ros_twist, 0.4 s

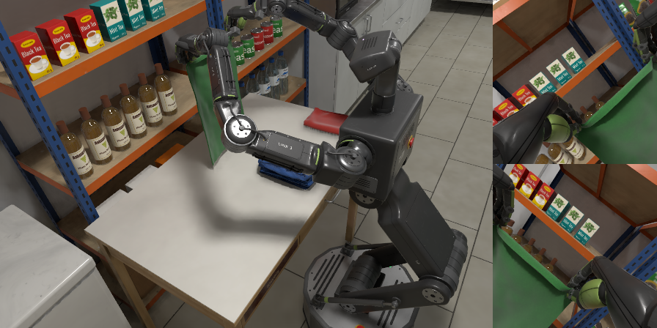R 653 -96 1318, 47 12 -88, 85 20 48, 0, tips 17 39 125, 22 53 127, 5 53 126, -12 47 121, -28 49 110. L 652 137 1319, 48 -13 -87, -84 21 -49, 0, tips 14 -45 124, 22 -55 126, 1 -50 126, -13 -47 122, -28 -49 110. Base. Camera -252 1024 1872, 48 -60 -64, -82 -56 -10

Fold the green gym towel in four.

right_twist: {linear: {x: -0.002, y: -0.001, z: 0.000}, angular: {x: 0.00, y: 0.00, z: 0.00}}
right_gripper: {position: 0.000}
right_thumb: {thumb_x: 0.000, thumb_y: 0.000, thumb_z: 0.000}
right_index: {index_x: 0.000, index_y: 0.000, index_z: 0.000}
right_middle: {middle_x: 0.000, middle_y: 0.000, middle_z: 0.000}
right_ring: {ring_x: 0.000, ring_y: 0.000, ring_z: 0.000}
right_little: {little_x: 0.000, little_y: 0.000, little_z: 0.000}
left_twist: {linear: {x: -0.001, y: 0.002, z: 0.002}, angular: {x: 0.00, y: 0.00, z: 0.00}}
left_gripper: {position: 0.000}
left_thumb: {thumb_x: 0.000, thumb_y: 0.000, thumb_z: 0.000}
left_index: {index_x: 0.000, index_y: 0.000, index_z: 0.000}
left_middle: {middle_x: 0.000, middle_y: 0.000, middle_z: 0.000}
left_ring: {ring_x: 0.000, ring_y: 0.000, ring_z: 0.000}
left_little: {little_x: 0.000, little_y: 0.000, little_z: 0.000}
cmd_vel: {linear: {x: 0.000, y: 0.000}, angular: {z: 0.000}}
